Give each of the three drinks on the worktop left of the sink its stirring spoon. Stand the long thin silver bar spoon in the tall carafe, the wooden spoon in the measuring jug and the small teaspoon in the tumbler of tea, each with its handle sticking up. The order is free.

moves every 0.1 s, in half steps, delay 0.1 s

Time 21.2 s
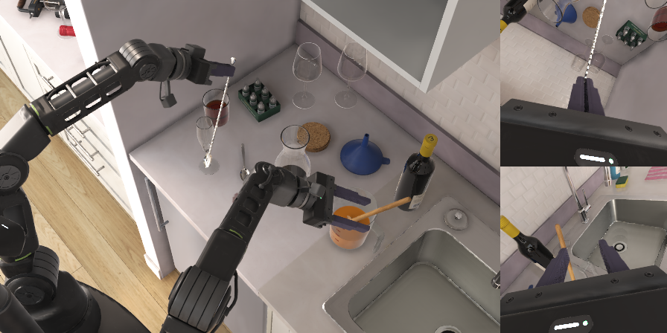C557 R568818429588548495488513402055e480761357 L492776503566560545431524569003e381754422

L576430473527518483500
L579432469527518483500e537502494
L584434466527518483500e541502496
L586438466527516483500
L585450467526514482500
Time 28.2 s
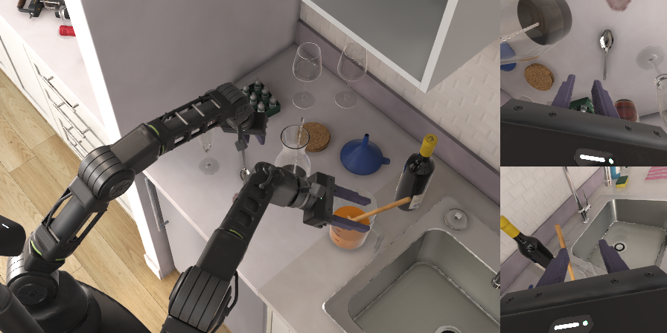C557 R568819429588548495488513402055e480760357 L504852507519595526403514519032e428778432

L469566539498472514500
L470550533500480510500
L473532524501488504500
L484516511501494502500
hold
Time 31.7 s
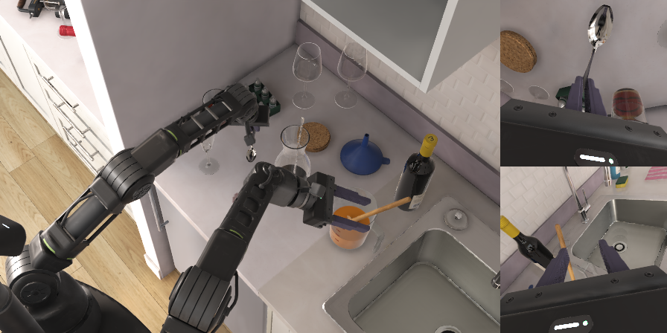C557 R568818429588548495488513402055e480760357 L505859526515590540402510514007e434790439

L486422536526522489500
L484424536526522489500
L478428538526520489500
L472428537526520489500
L468430537529518489500
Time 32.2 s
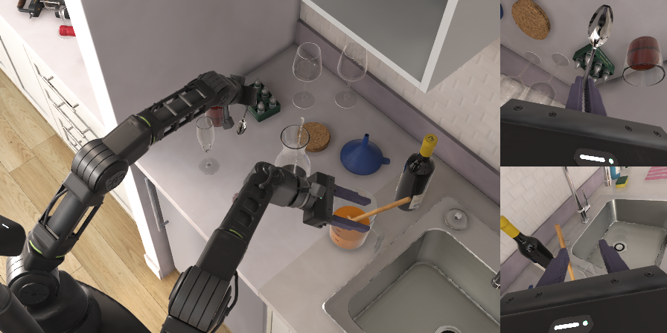C557 R568819429588548495488513402055e480761357 L501838537534575556408514538007e422775435

L464434540529516489500
L462440539529516489500
L460446540530516491500
L458458541532512490500
L461476542532510490500
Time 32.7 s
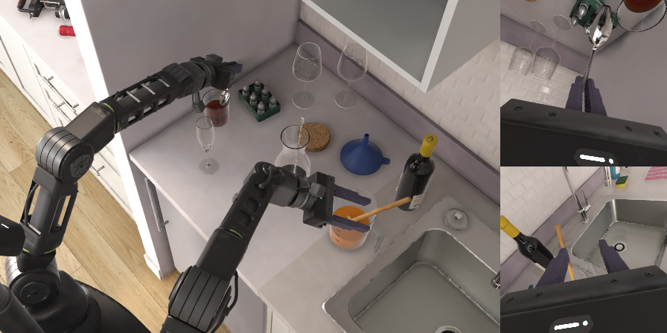C557 R568818429588548495488513402055e480761357 L492821548551553567417509556007e405766437

L470506538530508491500
L481532533528506490500
L492540520520504493500
L500534507510500498500
L503518500
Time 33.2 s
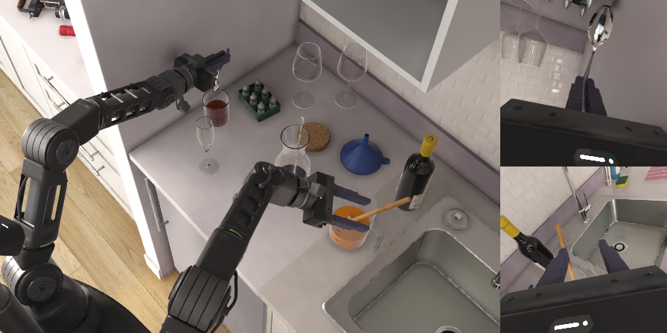C557 R568819430588548495488512402055e480761357 L485825558559530574422500562007e398769445

hold
hold
hold
hold
hold
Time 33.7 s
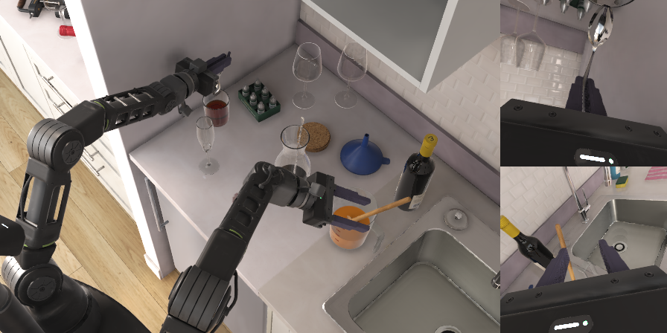C557 R568818429588548495488513402055e480761357 L485827558559529575421499562007e400770445

hold
L500496497
hold
L500498497
hold
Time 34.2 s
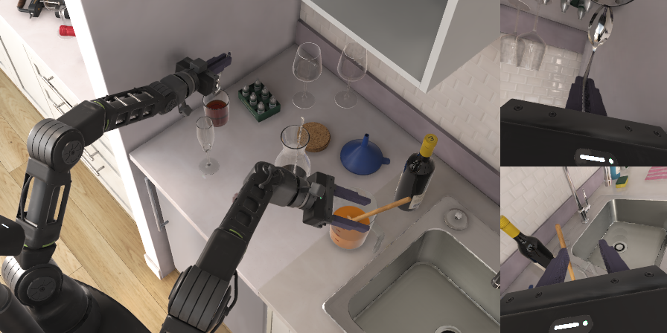C557 R568818429588548495488513402055e480761357 L486827558559529575421499562007e400770445

hold
L497512495
L495532493
L494552492
L493566490
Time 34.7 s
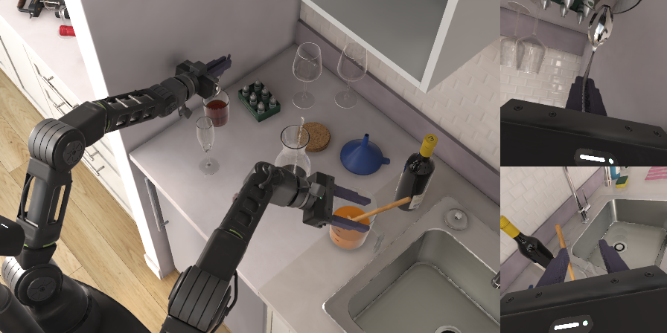C557 R568818429588548495488513402055e480761357 L485830558559529575421499562007e401771446

L492566489
L492560489
L494544492
L497534492
L497524495
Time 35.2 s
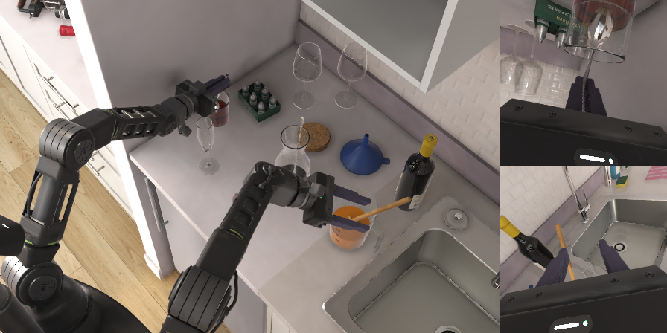C557 R568819429588548495488513402055e480761357 L484847556559529575421499562007e404776449

L497520495
hold
L500500497500502500519
hold
hold
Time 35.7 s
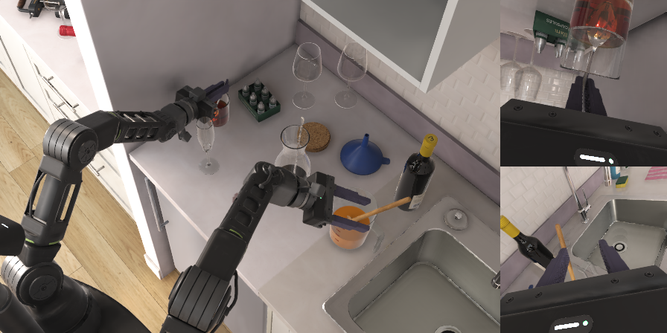C557 R568818429588548495488513402055e480761357 L483852555559529575422499562007e405778451

hold
hold
hold
hold
hold
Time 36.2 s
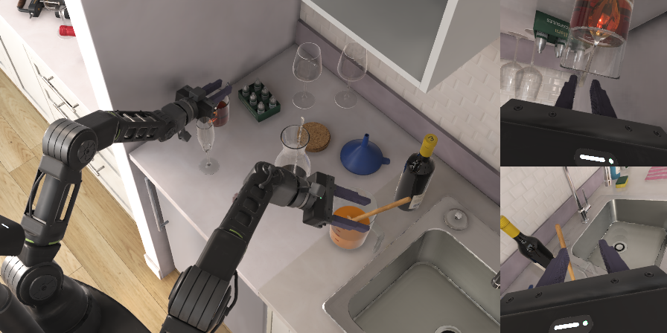C557 R568818429588548495488513402055e480761357 L483852555560529575422499563026e405778451

hold
hold
L490494485
L475488471
L459480455
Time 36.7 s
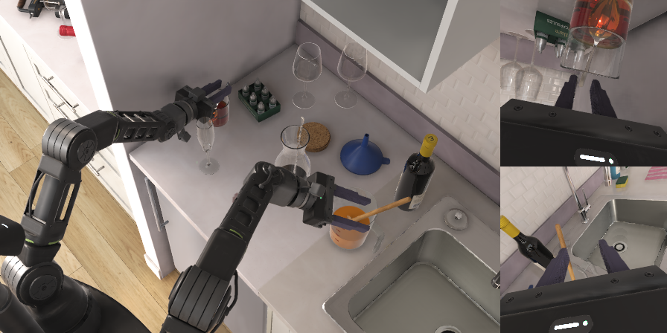C557 R568819430588548495488512402055e480761357 L482852554560529575422499563026e404777450

L445478446500500500529
L434478448
L432482455
L443488467
L459492480
